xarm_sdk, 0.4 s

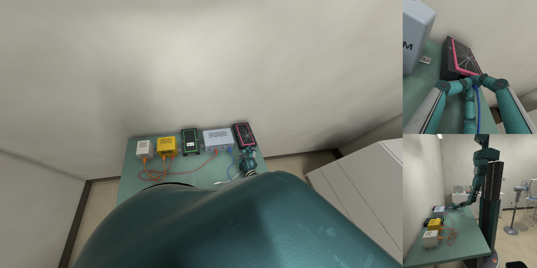R 200 -501 43, 58 -80 -16, -80 -60 10, 0, tips 0 -2 149, 10 6 151, -9 5 150. Base. Head -38 57. Camera 85 -43 783, 43 -33 -84, -61 -79 0
arm.set_servo_cartesian([199.9, -500.5, 42.7, 146.5, -79.1, -20.2])
arm.set_gripper_position(0)
arm.move_thumb(0.0, -2.4, 149.2)
arm.move_index(10.2, 5.9, 150.7)
arm.move_middle(-8.6, 4.9, 150.0)
base.move(0.0, 0.0, 0.0)
head.move(-37.9, 57.0)

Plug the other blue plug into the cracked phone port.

arm.set_servo_cartesian([206.9, -504.9, 42.6, 146.4, -79.1, -20.1])
arm.set_gripper_position(64)
arm.move_thumb(0.0, 12.2, 139.4)
arm.move_index(-12.9, -7.2, 133.7)
arm.move_middle(13.3, -7.0, 134.0)
base.move(0.1, 0.0, 0.0)
